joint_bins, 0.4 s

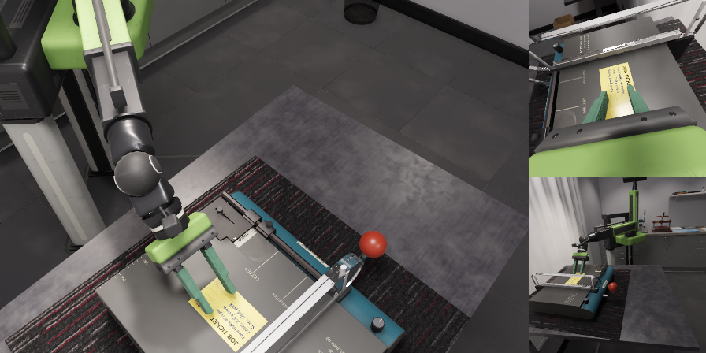R joints 73 162 22 -52 -33, 362 -784 115, 46 -51 -73, -75 -66 0, 42. Torso joints 701. Camera 439 -1163 909, 2 63 -77, 100 -4 -1

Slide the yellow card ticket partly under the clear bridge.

124 152 124 128 133 97 128
